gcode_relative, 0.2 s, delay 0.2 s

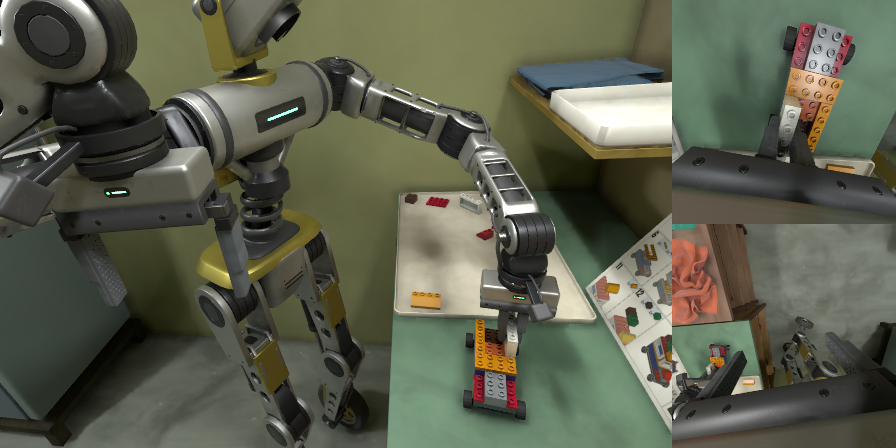R 289 -340 400, 0 0 -100, -81 -59 0, 110. L 502 79 72, 0 0 -100, -95 -32 0, 15. Base. Camera 587 -455 609, -56 66 -51, 80 60 -10

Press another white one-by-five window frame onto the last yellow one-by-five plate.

T2 G91 G1 X-0.1 Y0.0 Z6.0 A0.0 B0.0 C0.0 S29.6
